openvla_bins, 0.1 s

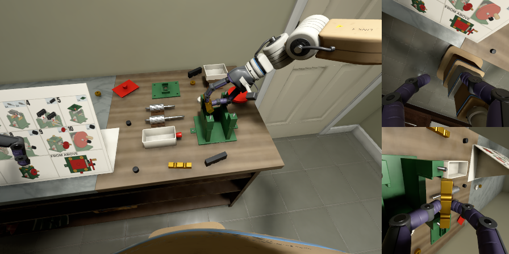R 66 -86 579, -72 47 51, -69 -35 -64, 9, tips 0 -13 145, 0 13 146. L -363 81 338, 0 60 80, 82 -46 34, 45, tips 0 31 146, 0 -31 146. Base. Camera 576, 0 -59 -80

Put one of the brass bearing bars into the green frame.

132 125 126 130 139 120 0 128 128 128 128 128 128 128 128 128 128 128 128 93 128 128 128 128 128 128 128 128 128
